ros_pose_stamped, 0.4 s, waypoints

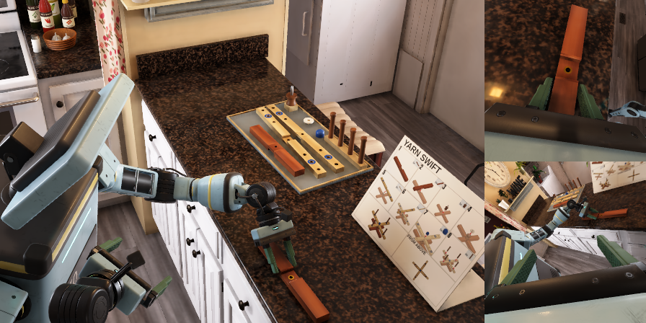R 281 -115 410, 18 90 -40, 86 -35 -39, 110. L 541 302 22, 39 -57 -73, -83 -56 0, 47. Base. Camera 566 -879 1209, -10 81 -58, 99 13 1
right_pose: {position: {x: 0.2815, y: -0.1148, z: 0.4100}, orientation: {x: -0.748, y: -0.378, z: -0.338, w: 0.428}}
right_gripper: {position: 0.1100}
left_pose: {position: {x: 0.5413, y: 0.3020, z: 0.0215}, orientation: {x: 0.822, y: -0.434, z: 0.326, w: 0.172}}
left_gripper: {position: 0.0467}
base: {forward: 0.0000, left: 0.0000, turn_left: 0.000}

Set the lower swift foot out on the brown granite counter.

right_pose: {position: {x: 0.2814, y: -0.1147, z: 0.4100}, orientation: {x: -0.748, y: -0.378, z: -0.338, w: 0.429}}
left_pose: {position: {x: 0.5412, y: 0.3020, z: 0.0222}, orientation: {x: 0.822, y: -0.434, z: 0.326, w: 0.172}}
left_gripper: {position: 0.0067}
